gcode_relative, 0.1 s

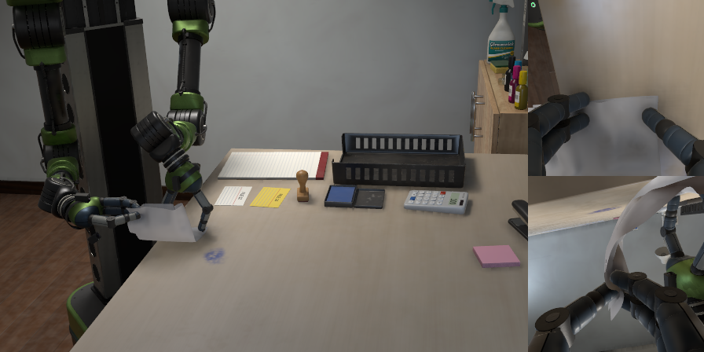R 592 -217 90, 70 72 0, -71 69 9, 0, tips 0 -7 146, 12 3 147, -12 4 147. L 568 -78 17, 0 0 -100, 82 58 0, 52, tips 0 35 145, 12 -34 147, -12 -34 146. Camera 1964 -700 714, -80 48 -36, 53 84 -6

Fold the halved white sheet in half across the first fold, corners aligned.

T1 G91 G1 X-4.1 Y3.5 Z0.5 A-1.4 B-1.6 C0.0 S0.0
T2 G91 G1 X0.0 Y0.0 Z0.0 A0.0 B0.0 C0.0 S52.7
